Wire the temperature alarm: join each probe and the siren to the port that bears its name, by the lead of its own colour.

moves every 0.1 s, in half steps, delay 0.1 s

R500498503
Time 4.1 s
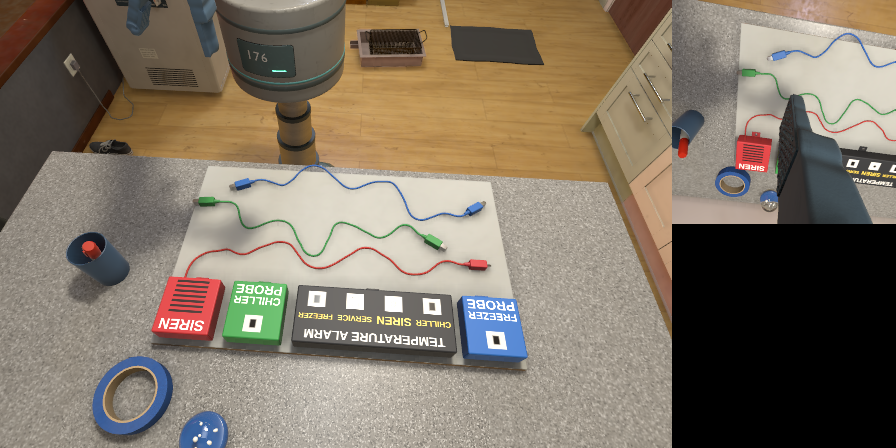C558 R453580381500600500598500480090e460471464

B500505500
B500517500
B500532500
B500546501
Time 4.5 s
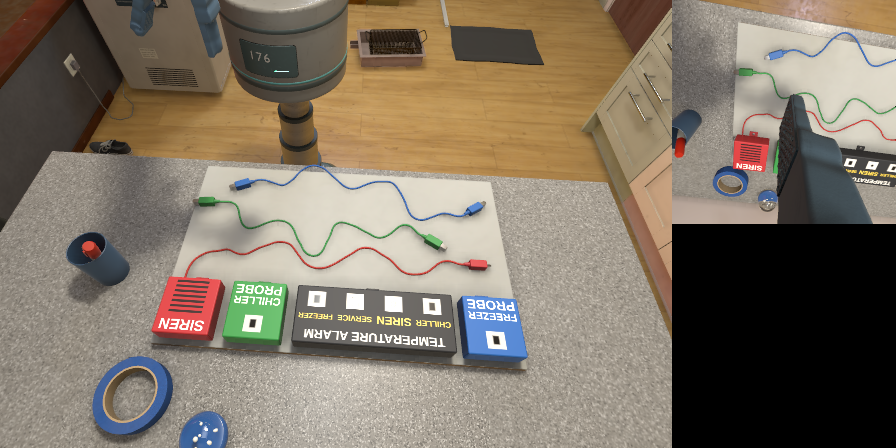C558 R454580380501600500598499480090e463471463

B500554501
B500557501
B500553500
B500543500
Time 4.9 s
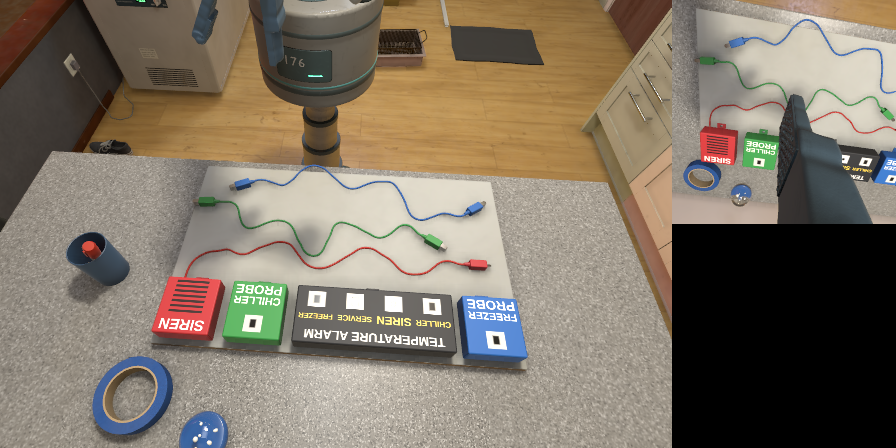C558 R480580375500600500598500480090e483471459

B500529500
B500513501
hold
hold
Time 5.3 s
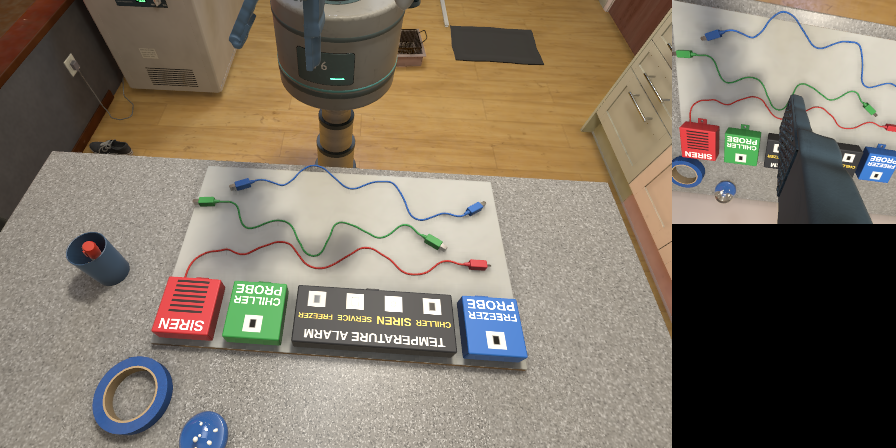C558 R490580373500600500598500480090e496471457

hold
hold
hold
hold
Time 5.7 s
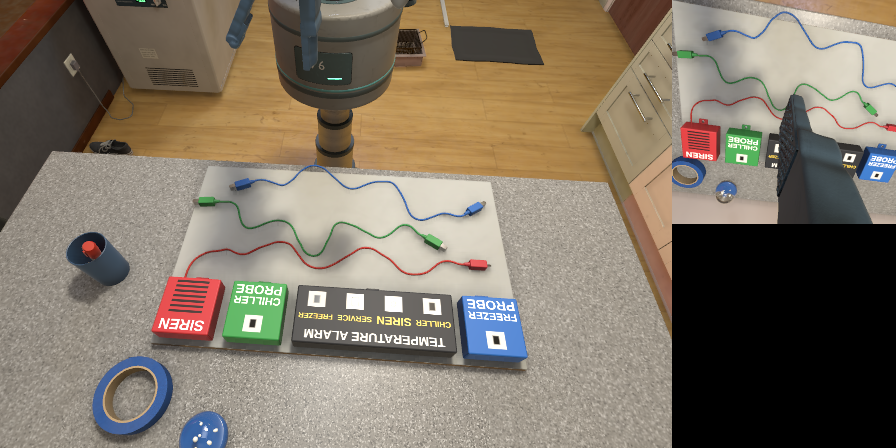C558 R489580373500600500598500480090e496471457

hold
R500498503504508495460
R507498501507516491460
R517498495512524484460
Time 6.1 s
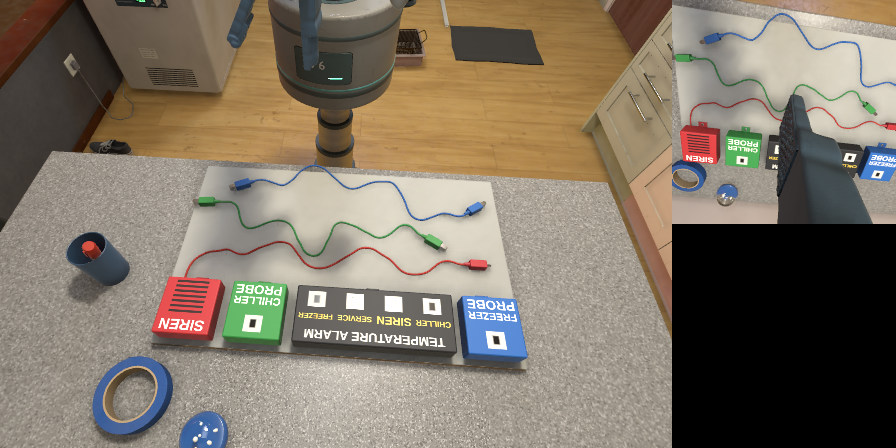C558 R490580373502600502597498476086e496472456

R527498488515530478460
R543500478517534475475
R559500470519536476500
R578500460520538475500
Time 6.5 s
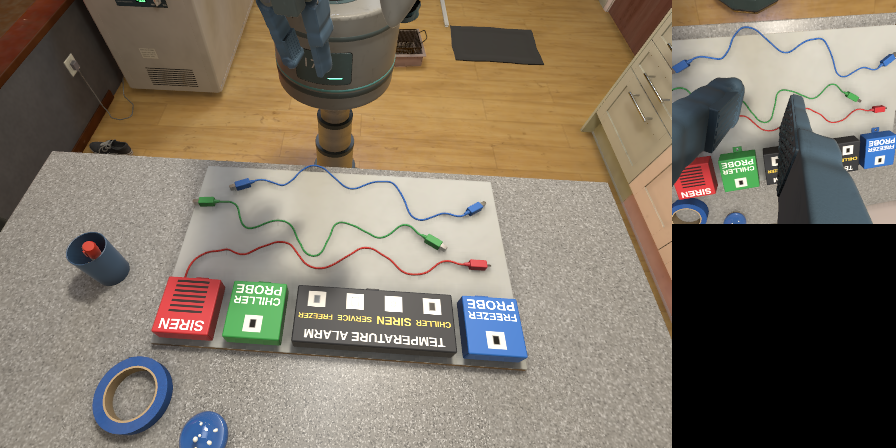C558 R495580370517598509590489458031e494475448

R590500451518538474500
R597500442518538474500
R602500438518538474500
R606502436518538474500
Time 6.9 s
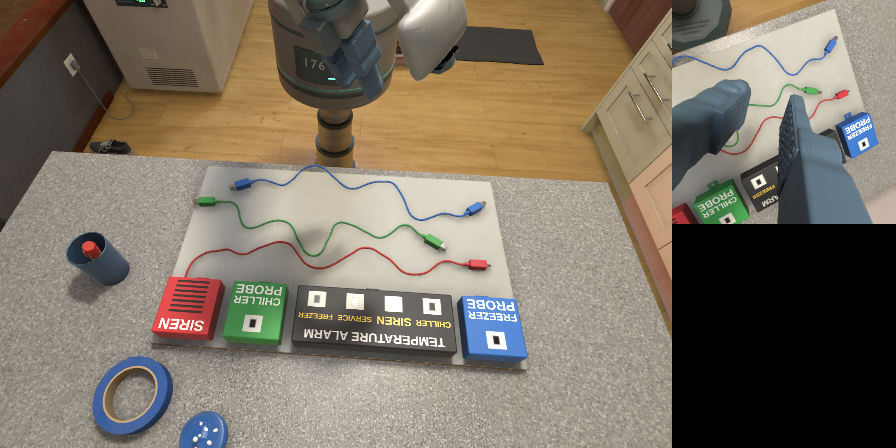C558 R516581358540590516569482430027e495482435

R608504435518538474500
R608506435517538472500
R605510435517540472500
R600514439517540472500
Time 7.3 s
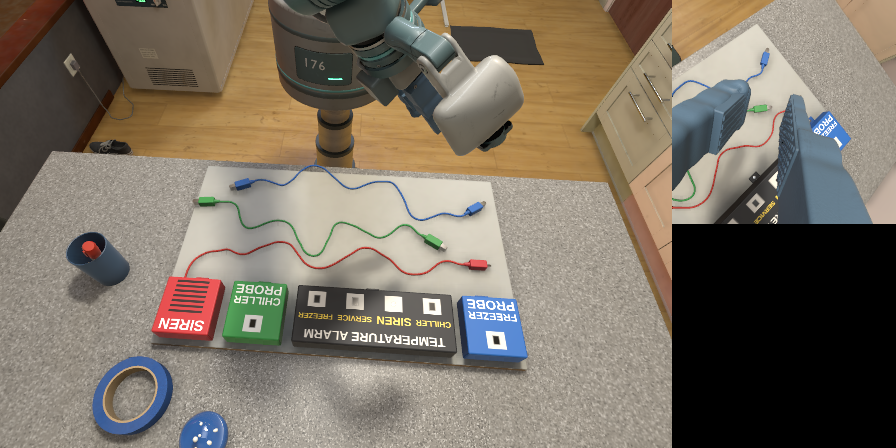C558 R535582345557581515548482414027e499492423

R591520442517540472500
R578526450517540472500
R565534457518540474500
R549540467517538475500
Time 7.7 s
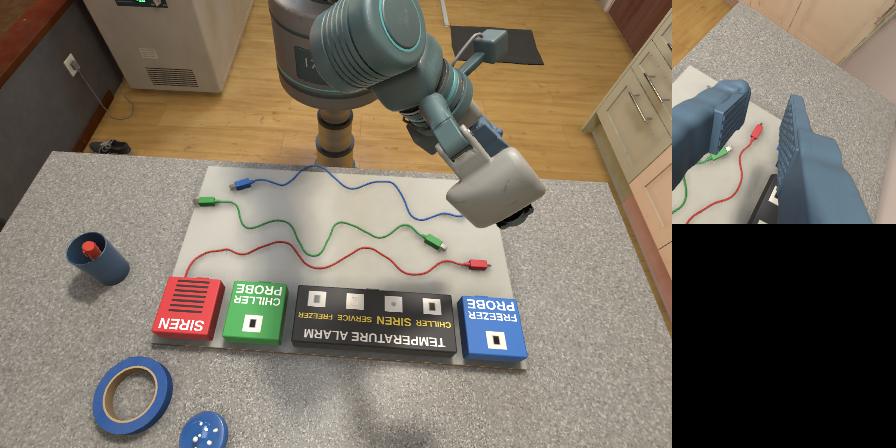C558 R556587331576565506515490402027e502502414

R535544479515534478500
R517544491510524485500
R505540497505514491500
R500524500501508496500
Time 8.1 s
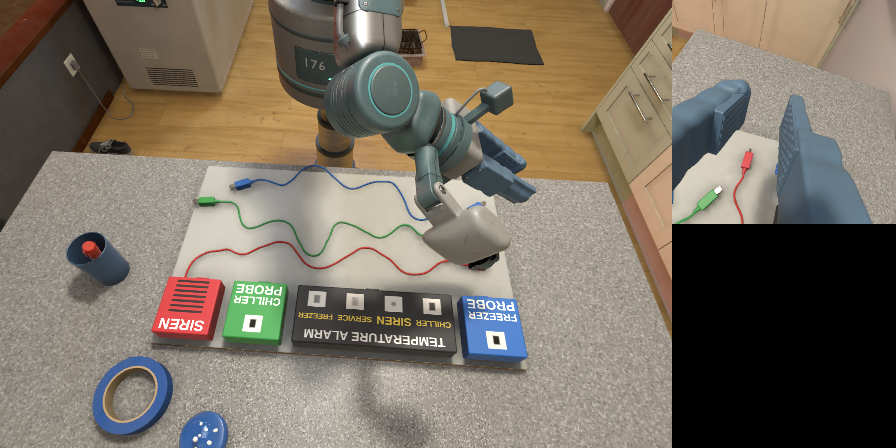C558 R563597327584554495494500400027e504508409

hold
hold
hold
R498498503
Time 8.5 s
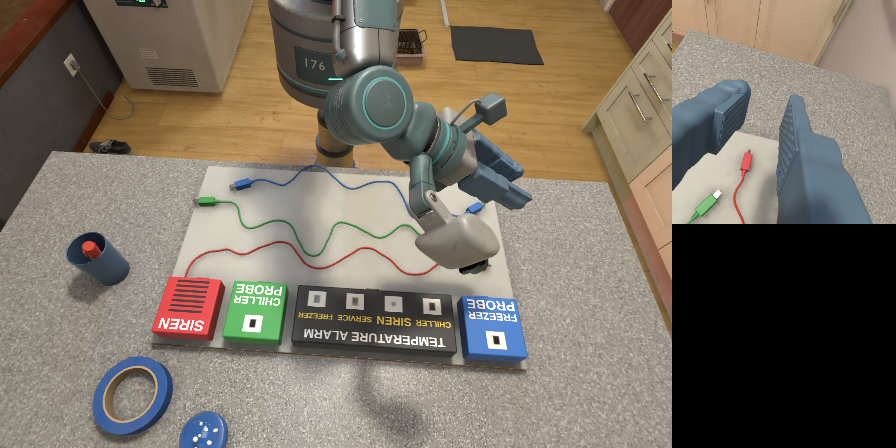C558 R563599327585553493492500400027e504509408

hold
R496496505
hold
R496494505
hold
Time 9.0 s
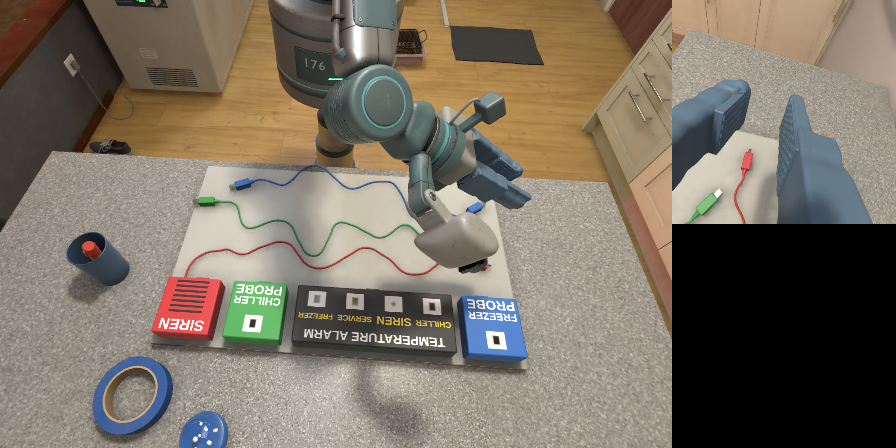C558 R563599327585553493492500400027e504509408

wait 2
R498500503
R498508503e499518494
R499518502e499530494
R500530503e501542496
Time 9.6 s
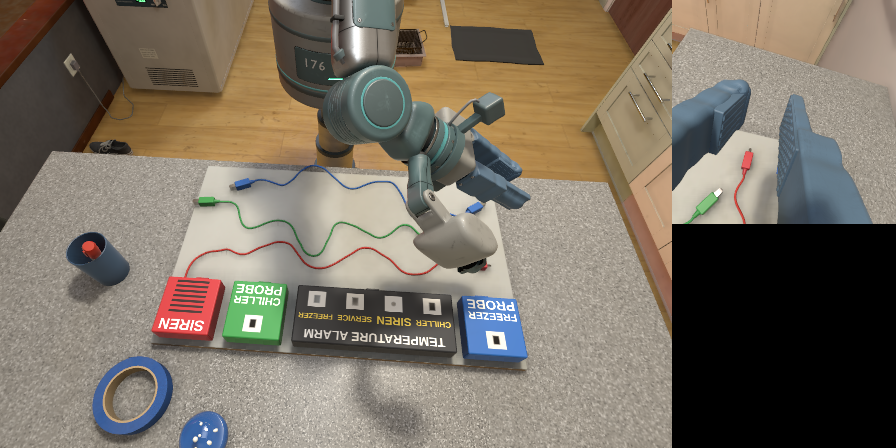C558 R563599327585553493492500400027e504510408

R499538504e499548494
R498548503e499554492
R498546503e499554492
R498544503e499554494
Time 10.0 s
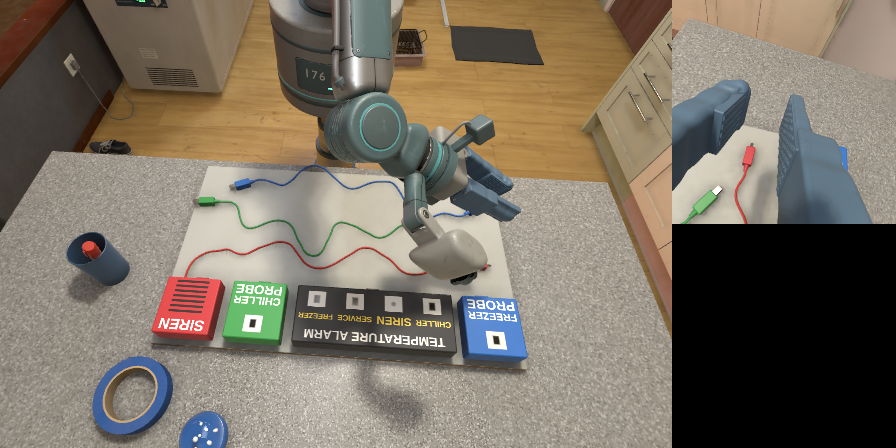C558 R563608327585553493492500400027e504518408

R499544504e499554494
R498544503e499554494
R498542503e499552494
R498540503e499550494
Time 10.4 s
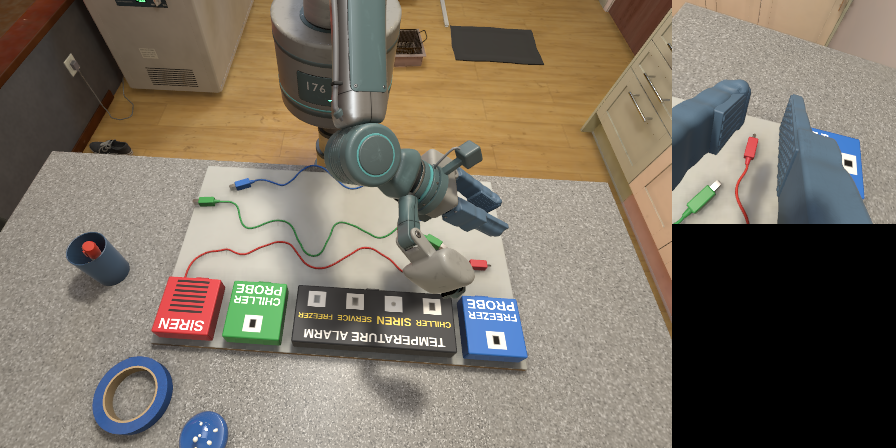C558 R563619327585553493492500400027e504528408

R499538502e499548494
R499536502e501546496
R499534504e500546497
R499538504e500550497
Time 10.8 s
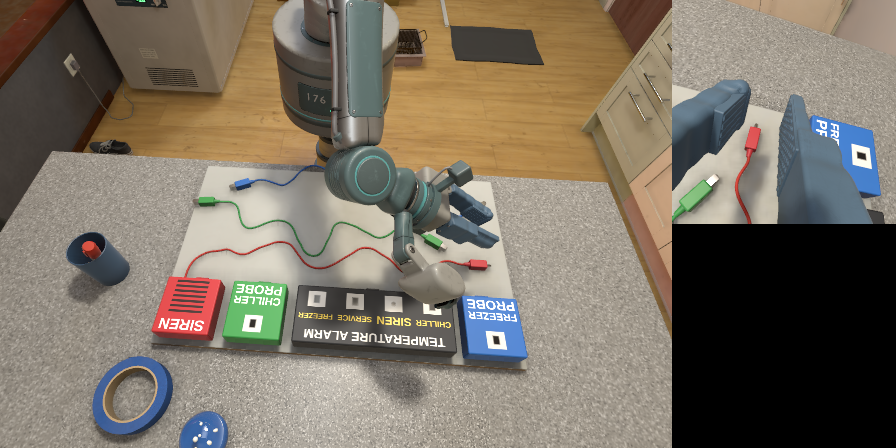C558 R563627327585553493492500400027e504537408

R498542503e499554494
R499544502e499554494
R499542502e499552494
R499540504e501550496
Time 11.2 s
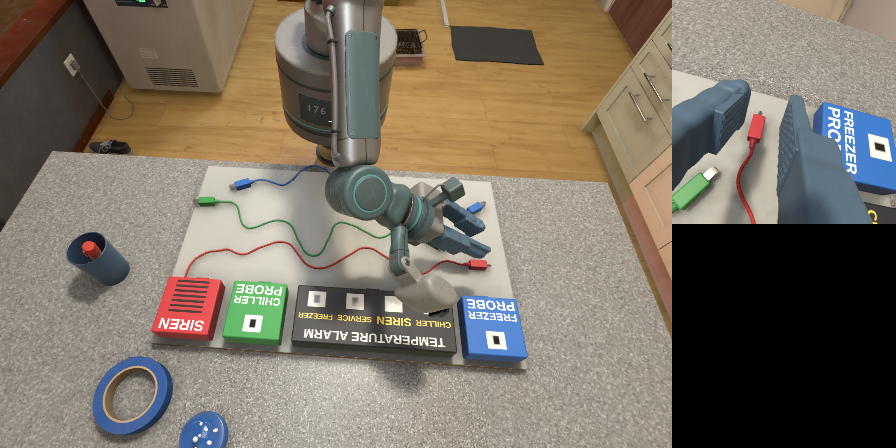C558 R563637327585553493492500400027e504547408

R498540503e498550496
R498536503e500548497
R499528502e498544499
R499516502e500532500
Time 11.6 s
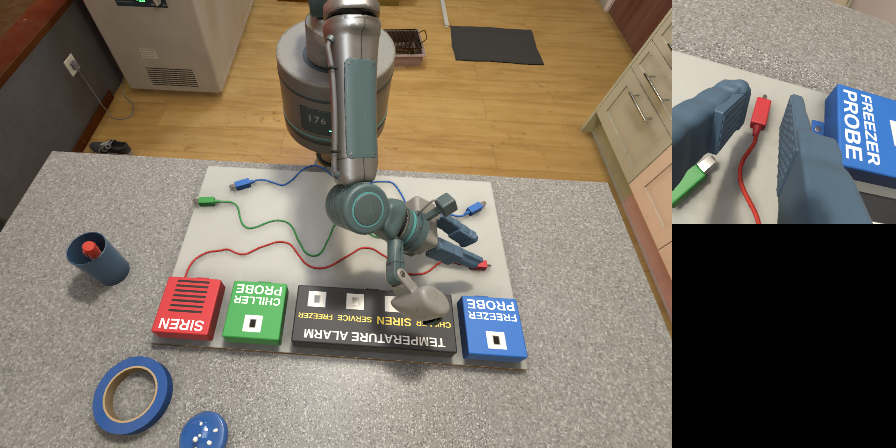C558 R563646327585553493492500400027e504556408

hold
hold
hold
hold
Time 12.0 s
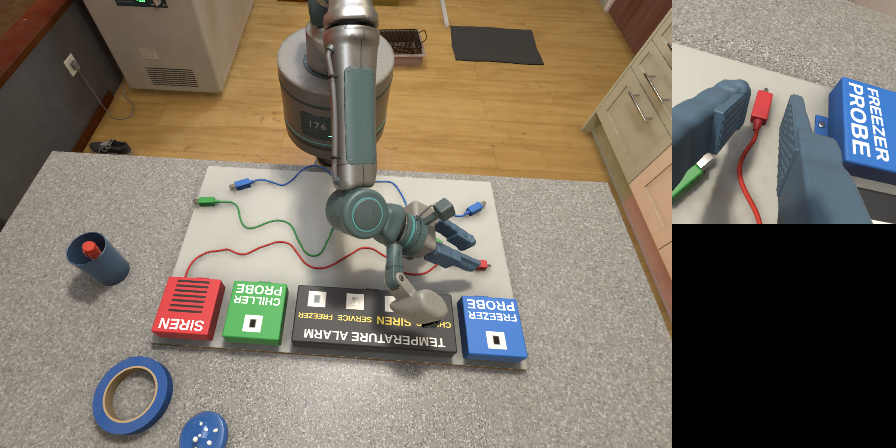C558 R563648327585553493492500400027e504559409

hold
R504502508500498500500
R510506510
R513512510
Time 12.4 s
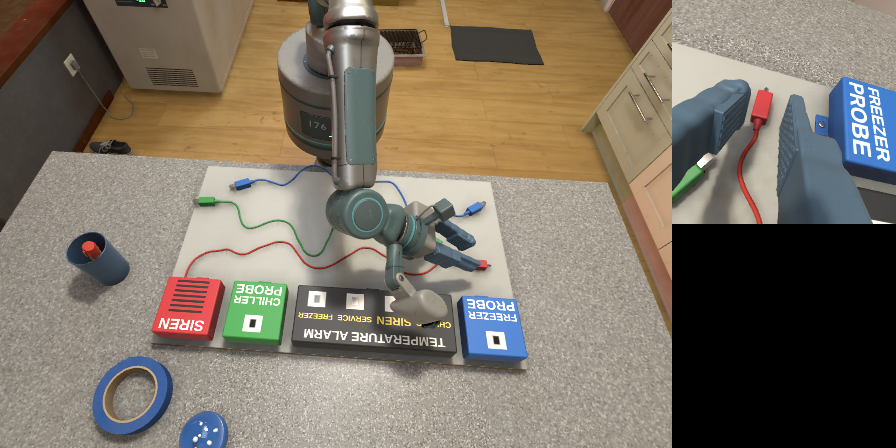C558 R563648327585553493492500400027e504559408

R514514508500498500500
R516518505
R516520502
R514520501
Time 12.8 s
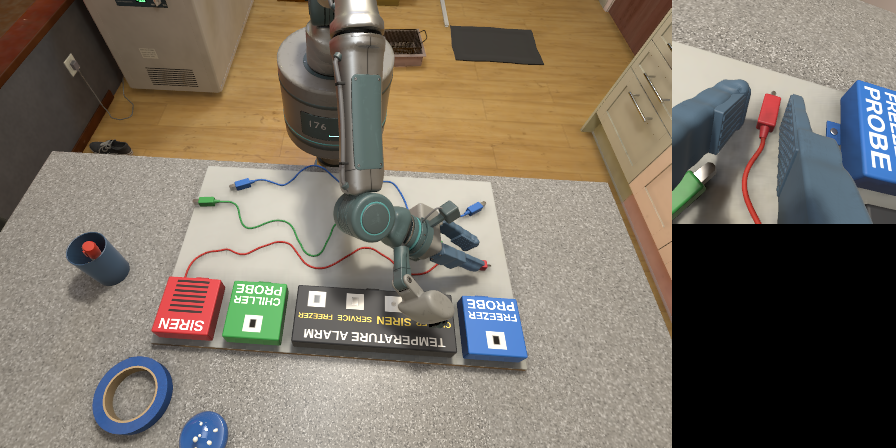C558 R567652328585553495494500400027e506561407

R512516501
R510514503
R508512503
R503506502
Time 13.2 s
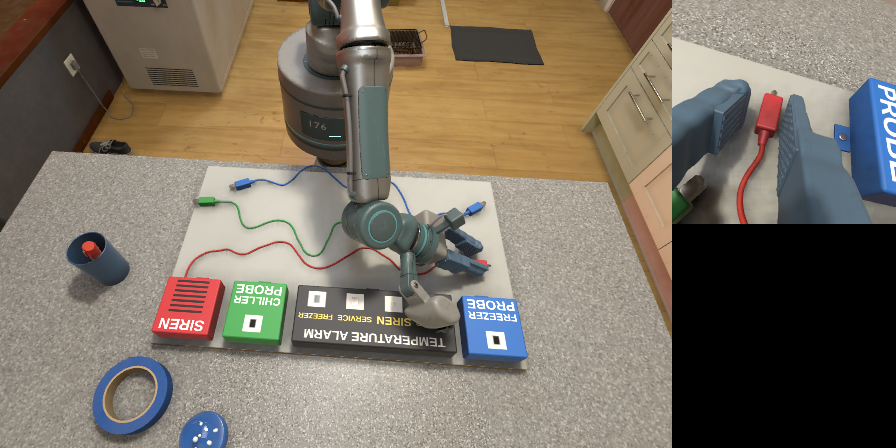C558 R570656328585553495494500400027e507563406

hold
hold
R500506503500500500473
hold
hold
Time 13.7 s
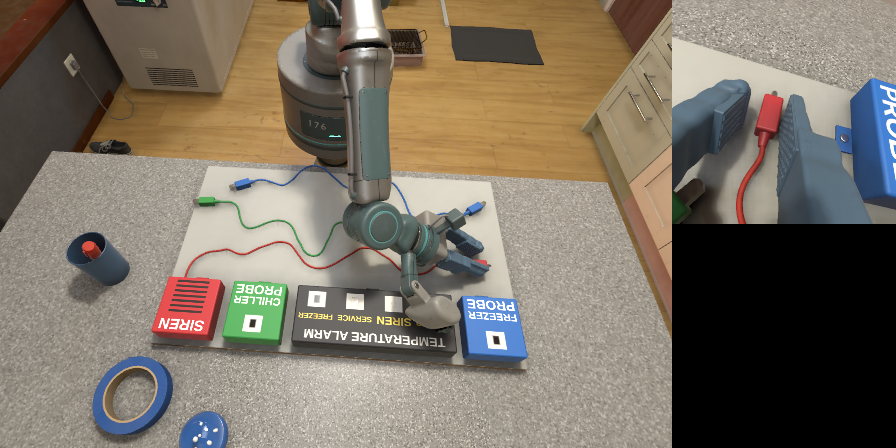C558 R570656328585553495494500400027e507564406

hold
hold
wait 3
R498490503498498503500
R493474502495494506500
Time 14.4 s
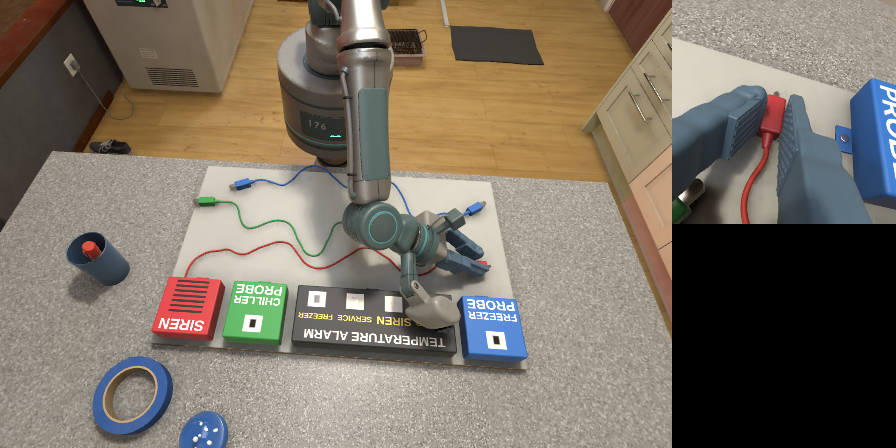C558 R570656328585552495494500400015e507564405

R486462502486486514500
R479462504480478522500
R473464502475474529500
R470470499472472532500
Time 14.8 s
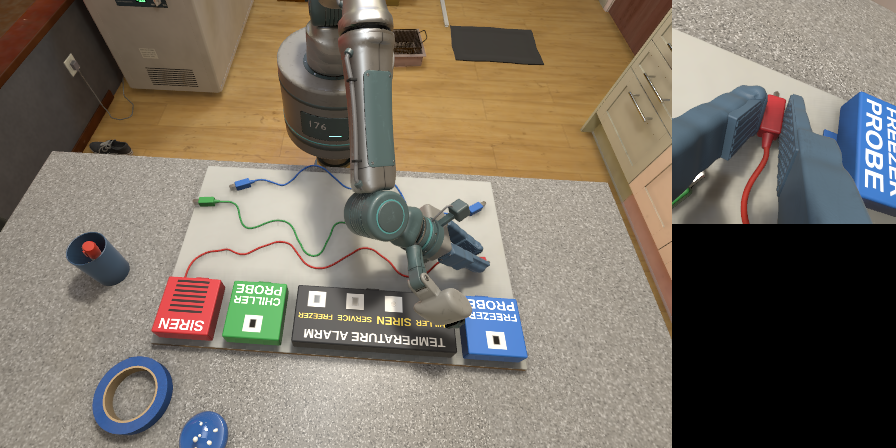C558 R568652328581558497501493400015e508559408

R466474498471470530500
R463478499471468530500
R458482498472468532500
R457484497472470532500
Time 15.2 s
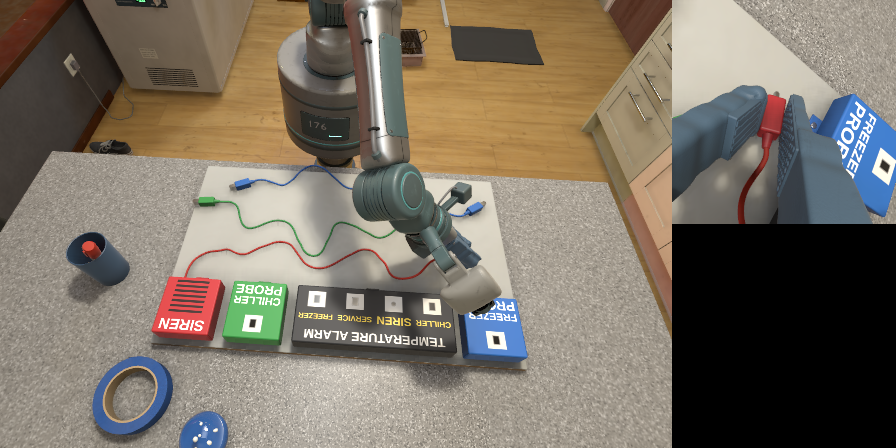C558 R562646328567574499525476406015e508554412

R454488497471470530500
R452488496470470532500
R454488494471470533500
R453490491472470532500
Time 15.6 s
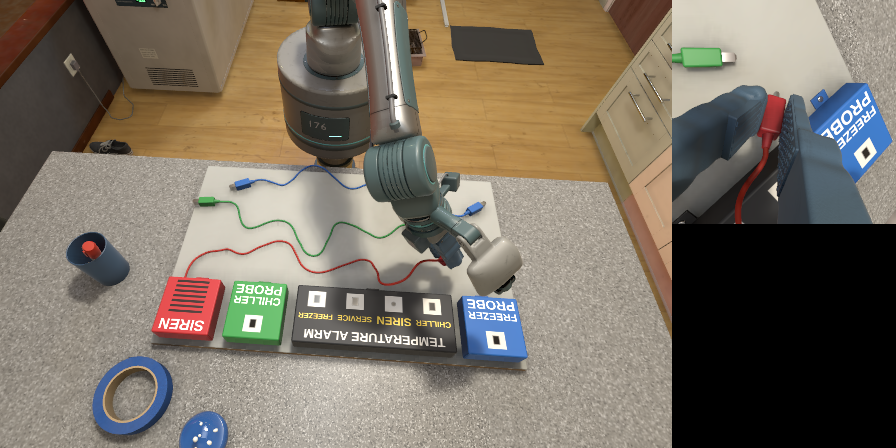C558 R552644326547588494554466423015e509549417

R453492491471470530500
R452492490471470530500
R456492488470472532500
R458494485472472532500
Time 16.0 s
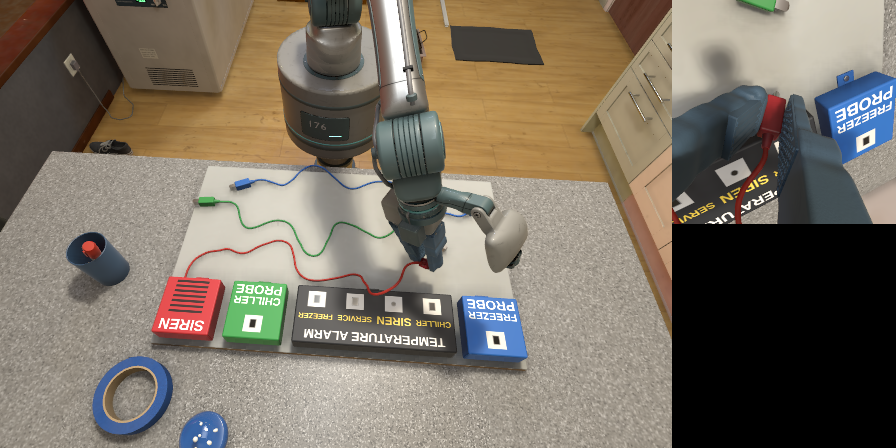C558 R542642324529594483577467445015e510544421

R461494482472470532500
R462494480471470530500
R466494478470470532500
R471494475471470530500
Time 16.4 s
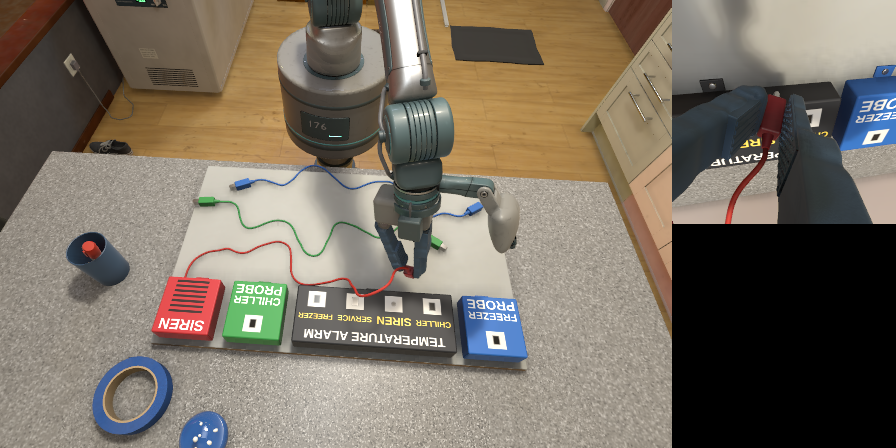C558 R534642320512594468593477470015e511541425

R478494473472472529500
R484496472476476524500
R488498470484484518500
R491498470490492510500
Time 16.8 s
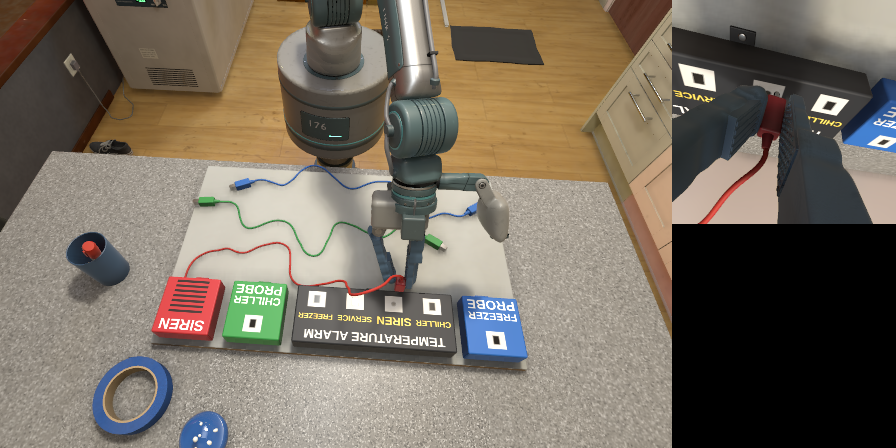C558 R529641314502587451600494493015e512539427

R493498479495496503500
hold
hold
hold
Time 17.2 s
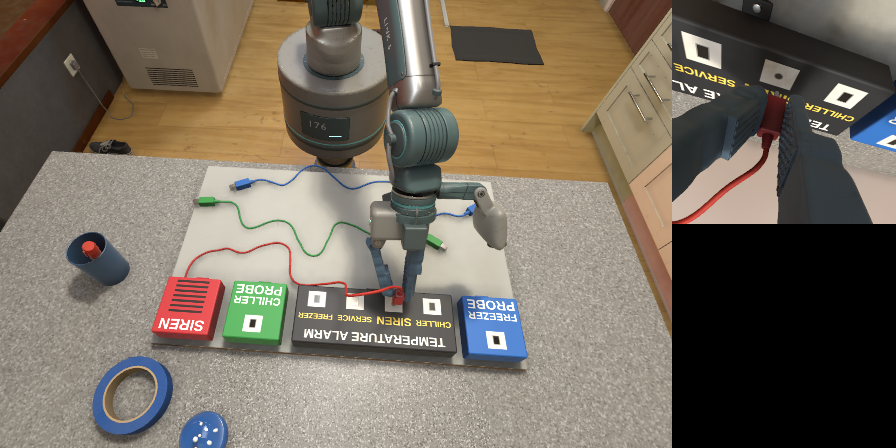C558 R528642309500585447600498497015e512541425

hold
hold
R496502505
R495510506
R497516508497500500500
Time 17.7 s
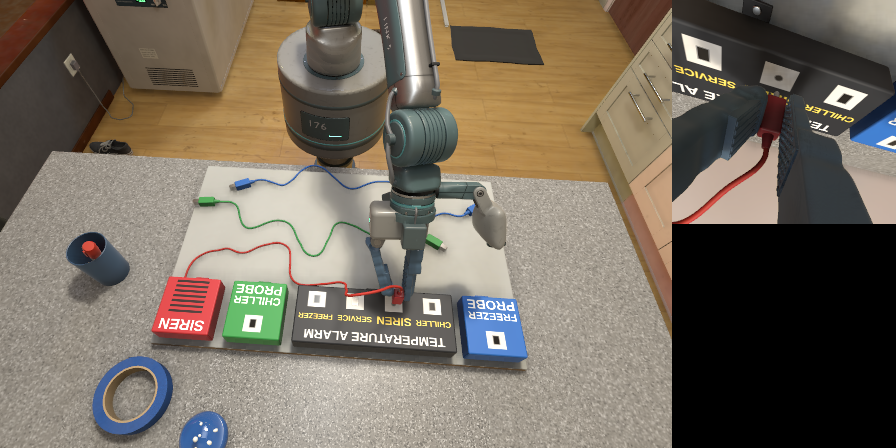C558 R528642309500585447600498497015e512541425

R498520506
R499518504
R499516502
R498516503
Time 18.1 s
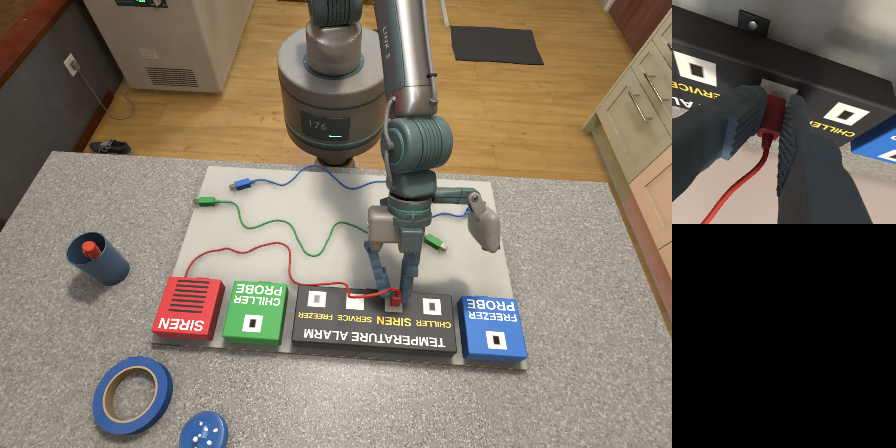C558 R528646310500584446600499497015e512542424

R498520503
R498524503
R498524503
R499528504
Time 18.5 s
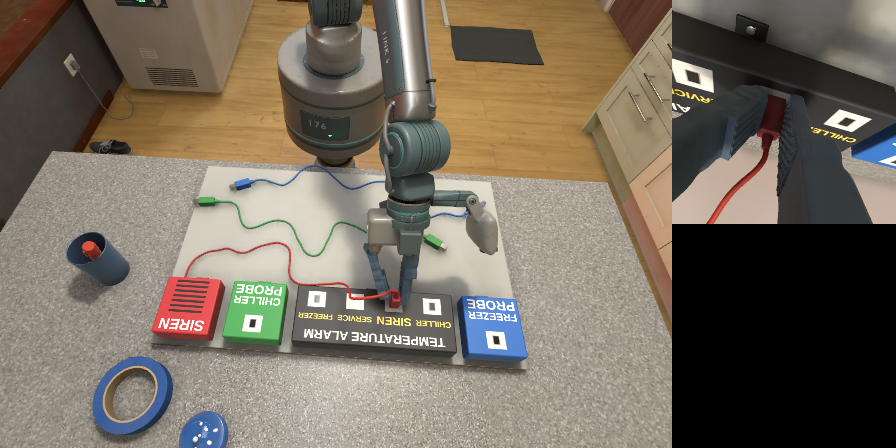C558 R528648310500584445600498497015e513543423

R499532504
R499530504
hold
hold
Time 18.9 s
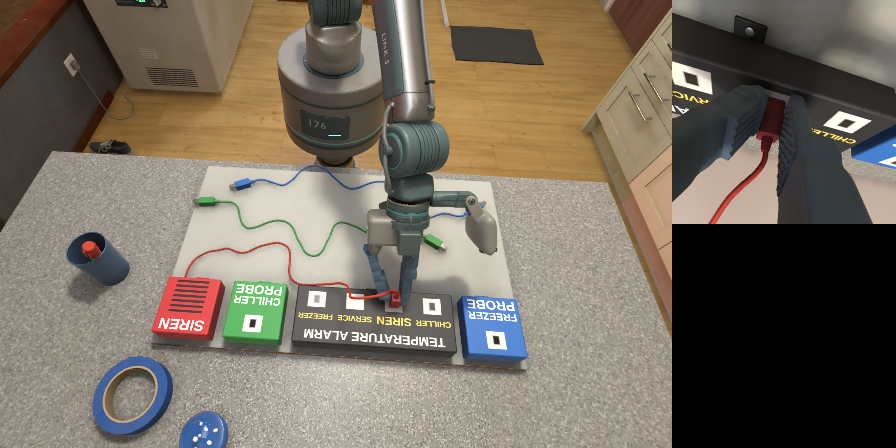C558 R528649310500583445600498497015e513544422

R499500502504500501512
hold
hold
R499498507
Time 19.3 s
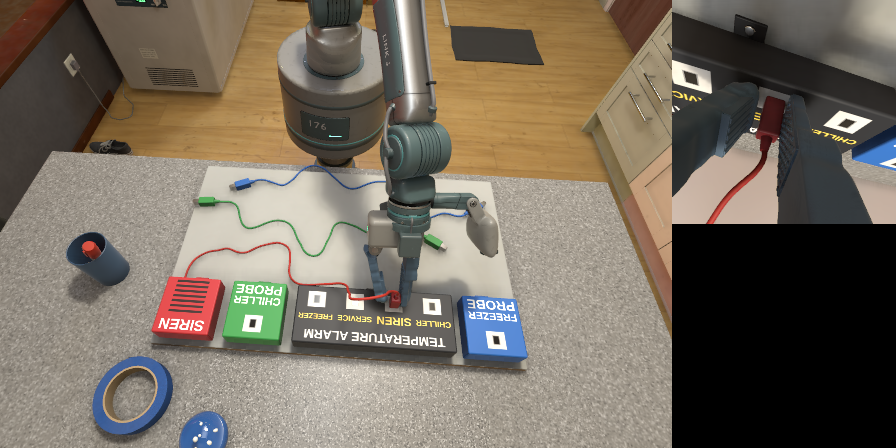C558 R528649309500585447600498497026e513544423

R501496511
R504490518
R506480531
R506470541500500497500
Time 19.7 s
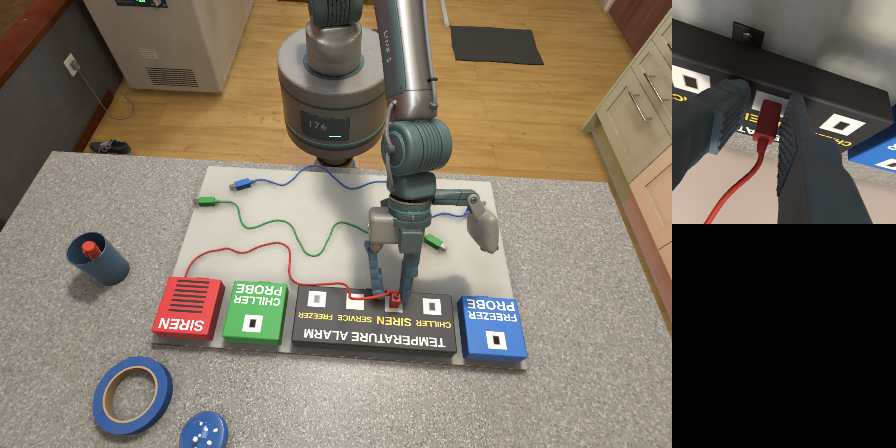C558 R528648312500585447600499497027e513542424

R503472541505508491500
R503480535511520480500
R504486531515528471500
R505488532518532468500
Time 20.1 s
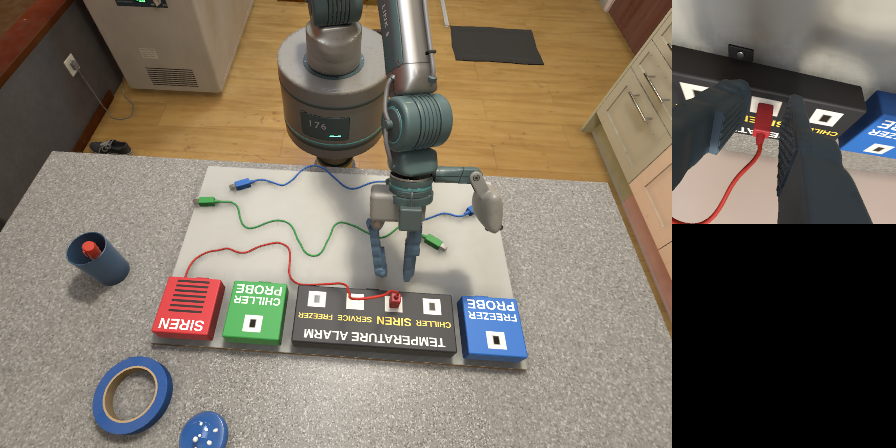C558 R529644318502586449599492490027e512537430

R505488532517534465500
R506488531517536465500
R506492531519536464500
R508494532520534465500
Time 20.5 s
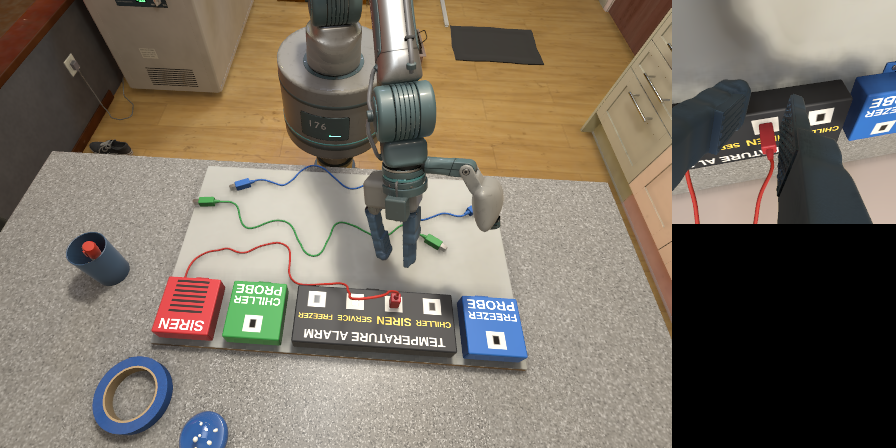C558 R531642325513590458589471464027e509535432

R506496531517534465500
R508494532517534465500
R508494532517536465500
R509496530519536464500
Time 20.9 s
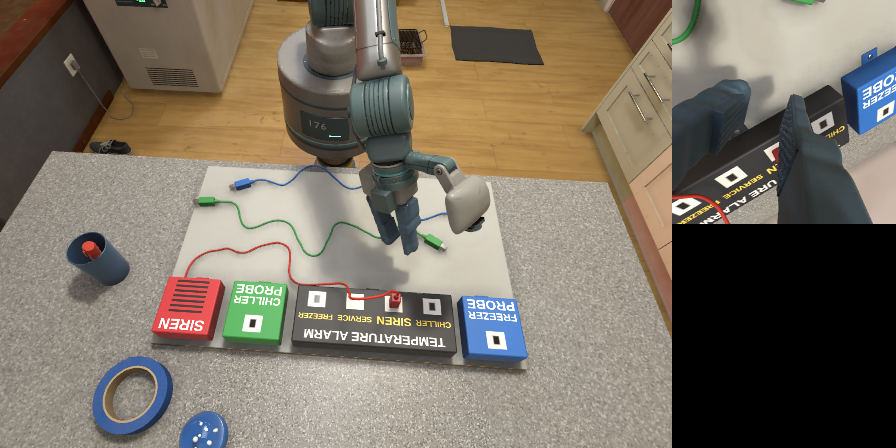C558 R533641331528590466564456437027e506534433

R510498529517534465500
R510500529517534465500
R510498529517534465500
R510500529519534464500
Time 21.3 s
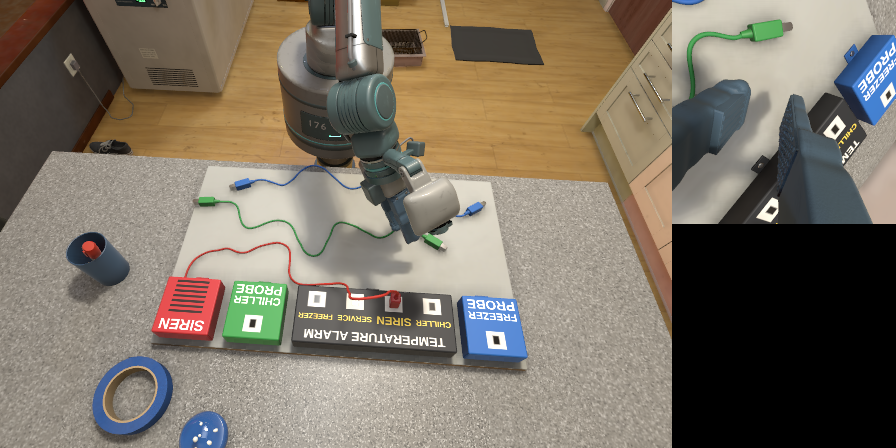C558 R535641336540586468537453420027e503532435

R510500526517534465500
R511502524517534465500
R511502521517534465500
R511504519519534464500
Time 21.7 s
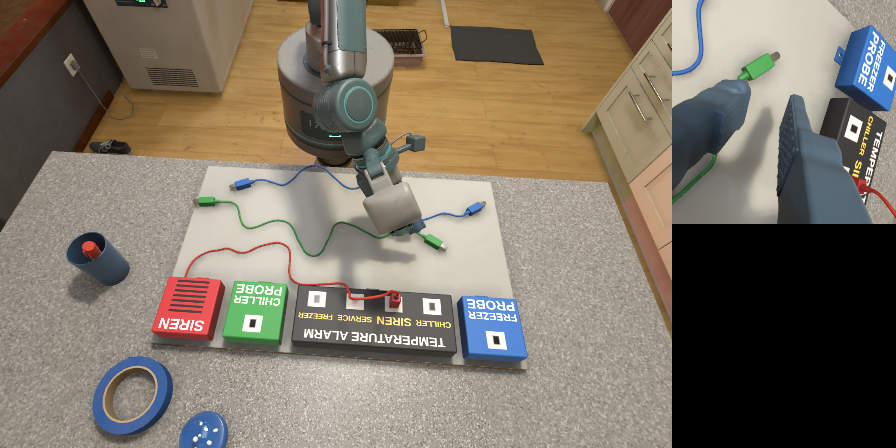C558 R538642342555576466499460408027e501531436

R512506514517534465500
R513510513519534466500
R514512511519536466500
R514512508517536465500
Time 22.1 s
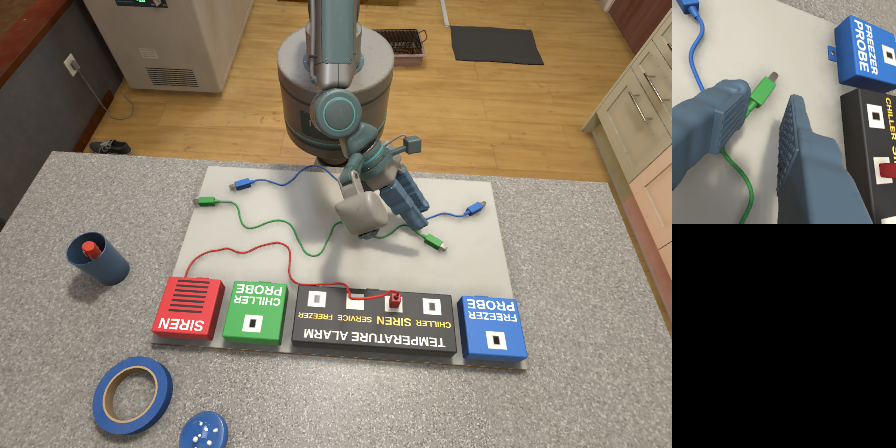C558 R541644344563566460467477408027e499532435

R513512503516532467500
R511514499512528472500
R511516496510520477500
R511516496507514485500
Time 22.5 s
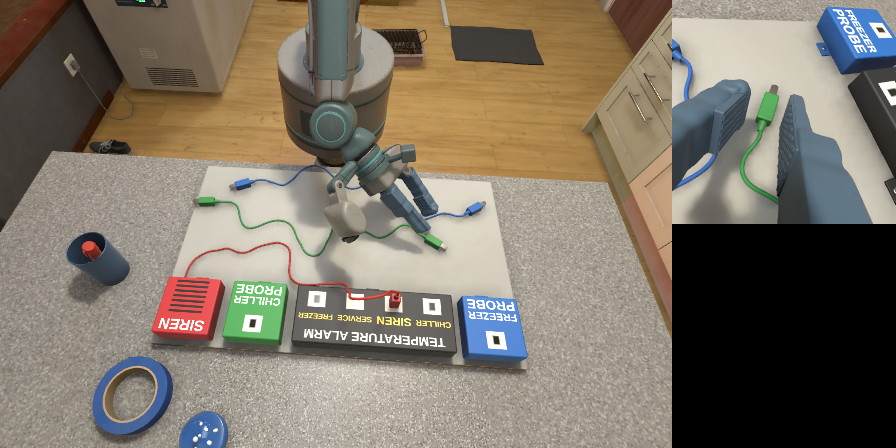C558 R544647344567556452444497417027e499534432

R507510498
hold
R500496503500500500500
hold
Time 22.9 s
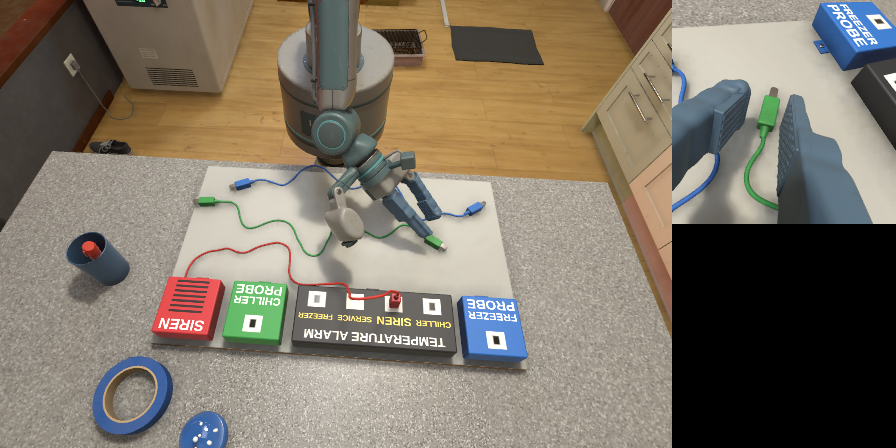C558 R545649343568554450440501420027e500537429

hold
R502504501497500500500
R504512498
R509518495497500500500
R511520493497500500500
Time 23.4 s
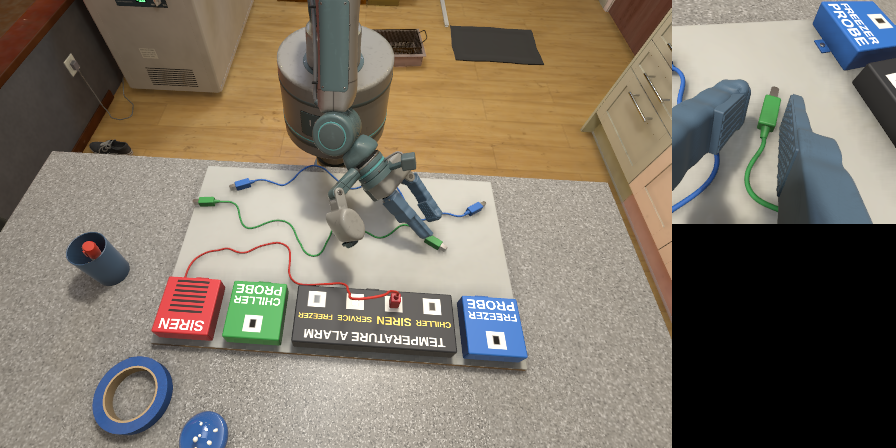C558 R545651343568554450440501420027e500537428

R511518493
R509516495498500499500
R507512495
R505508497
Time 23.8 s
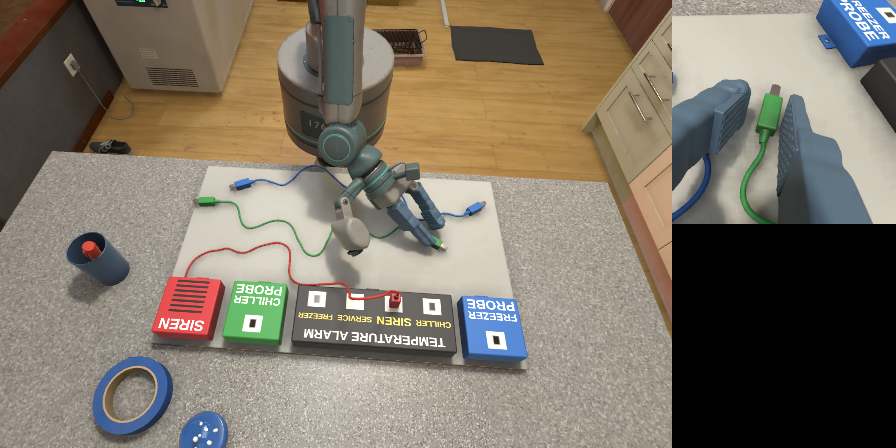C558 R548655341568553449440500420027e502541424

R503504500
hold
hold
R500500503500500500473
hold
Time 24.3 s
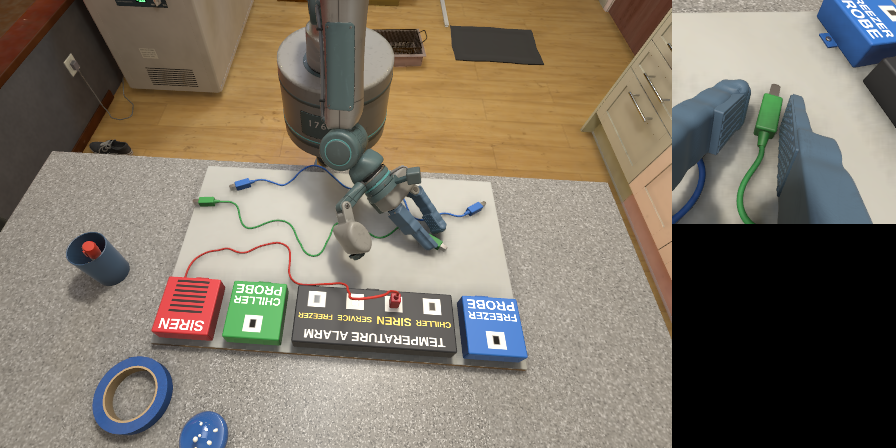C558 R549656340568553449440500420027e502542423

hold
hold
hold
hold
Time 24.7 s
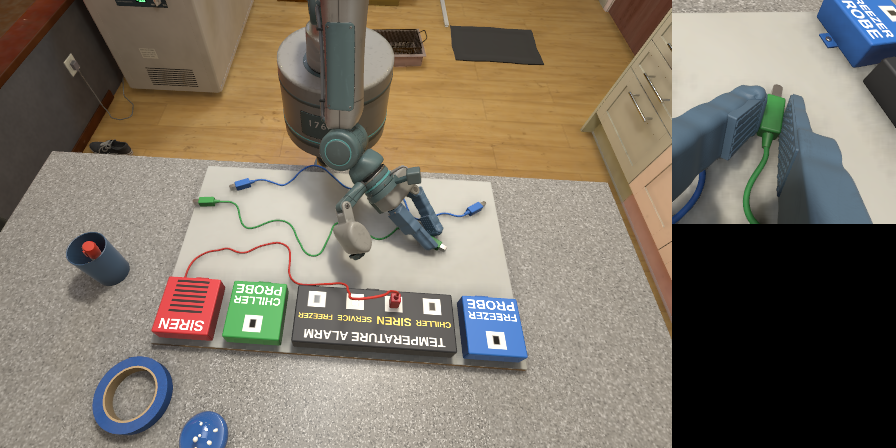C558 R549656340568553449440500420015e502542423

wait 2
R498484503500498503500
R496468505497494508500
R495460503490484515500
R493466502486474524500
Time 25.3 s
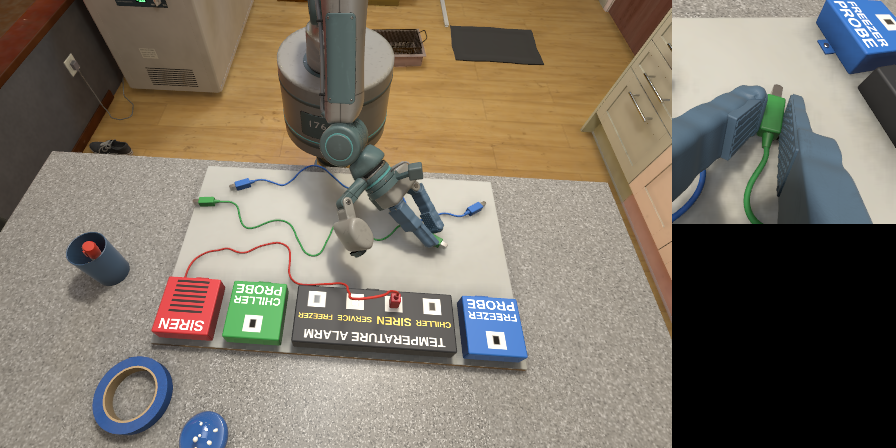C558 R548653341568554450443496418015e502540425

R494472498484470530500
R495472496484468533500
R497476495484466533500
R496478492483466535500
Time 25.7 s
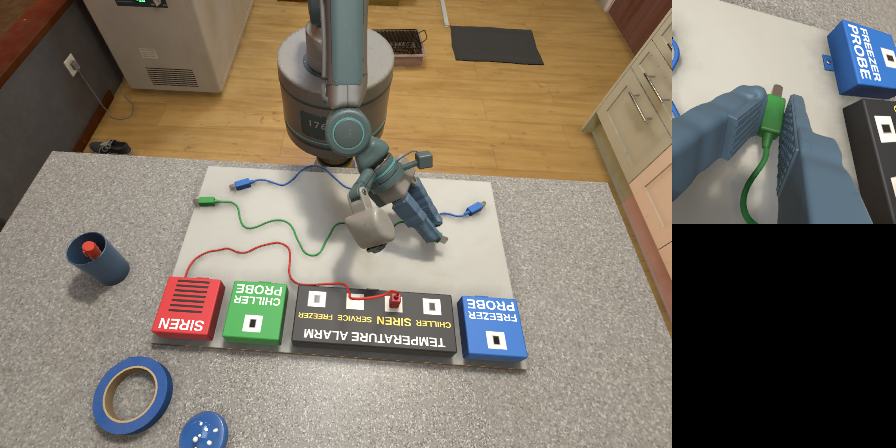C558 R548647340565564459466476409015e502536430

R496482489483466535500
R496484489481466534500
R496488486481466534500
R497488485481466534500
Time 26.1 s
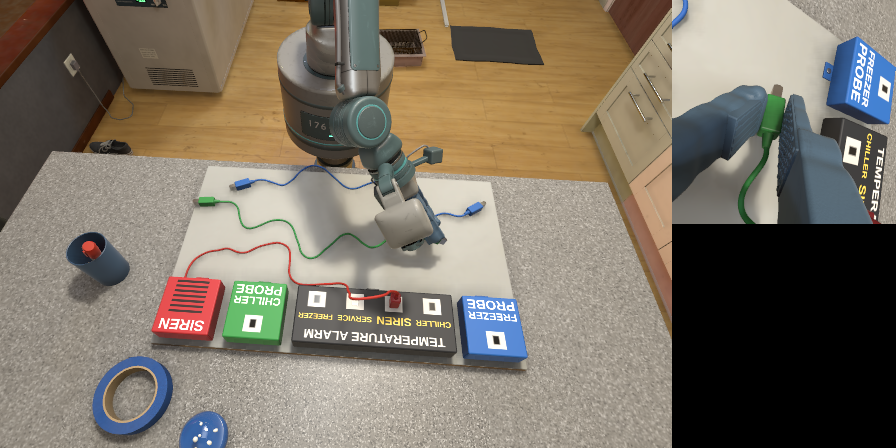C558 R547644338558573464493461408015e504535432

R498488483483468535500
R496490482483468535500
R498492480483466535500
R496494479481466534500
